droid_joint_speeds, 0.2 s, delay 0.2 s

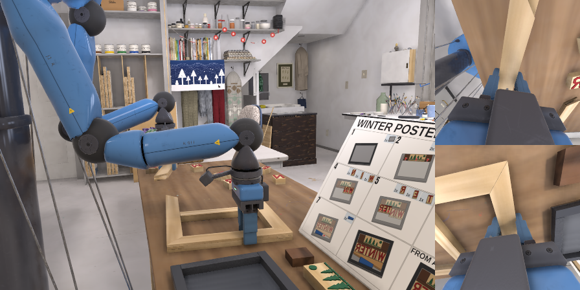R joints 4 14 83 0 -97 -10, 524 -249 16, 0 0 -100, 10 -99 0, 35. L joints -2 -19 129 0 -110 86, 310 210 76, 0 0 -100, 100 -9 0, 35. Torso joints 716. Base. Camera 427 -964 339, 5 99 -16, 100 -6 -3

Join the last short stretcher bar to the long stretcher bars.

[0.00, 0.00, 0.00, 0.00, 0.00, 0.00, 1.00, -0.24, 0.35, -0.31, 0.02, -0.03, -0.90, 1.00, 0.000, 0.000, 0.000, 0.00]
